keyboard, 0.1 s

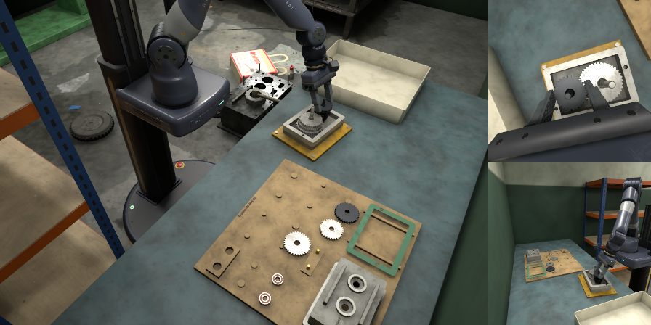R 257 706 916, 28 92 -28, -70 0 -71, 53. Base. Camera 811, 0 73 68, 100 0 0

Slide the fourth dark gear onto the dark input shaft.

> f3 x9
